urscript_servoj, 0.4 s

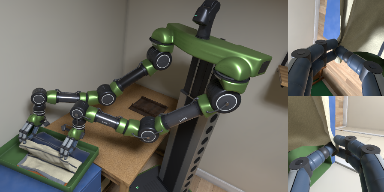R joints 14 47 53 9 -92 -48, 820 -302 159, 65 46 -61, 50 35 79, 0, tips 0 -7 146, 12 5 147, -12 4 146. L joints -38 43 63 -6 -102 70, 673 -112 160, 63 37 -68, -56 -39 -73, 0, tips 0 7 146, 12 -6 147, -12 -5 147. Torso joints 611. Base. Camera 798 576 939, -54 -66 -52, -82 56 13
servoj([0.2443, 0.8276, 0.9303, 0.1646, -1.6088, -0.8366]) # right
rq_move(255) # right
set_thumb([0.000, -0.007, 0.146]) # right
set_index([0.012, 0.005, 0.147]) # right
set_middle([-0.012, 0.004, 0.146]) # right
servoj([-0.6693, 0.7525, 1.1074, -0.1037, -1.7834, 1.2164]) # left
rq_move(255) # left
set_thumb([0.000, 0.007, 0.146]) # left
set_index([0.012, -0.006, 0.147]) # left
set_middle([-0.012, -0.005, 0.147]) # left
set_torso([0.611])
set_base([0.000, 0.000, 0.0000])

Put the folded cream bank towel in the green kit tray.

servoj([0.2132, 0.9097, 0.7211, 0.1579, -1.4871, -0.8249]) # right
set_thumb([0.000, 0.017, 0.132]) # right
set_index([0.012, -0.015, 0.137]) # right
set_middle([-0.012, -0.013, 0.137]) # right
servoj([-0.6198, 0.7719, 1.0253, -0.0739, -1.7260, 1.1719]) # left
set_thumb([0.000, -0.017, 0.132]) # left
set_index([0.012, 0.014, 0.137]) # left
set_middle([-0.012, 0.015, 0.136]) # left
set_base([0.000, 0.000, 0.0003])
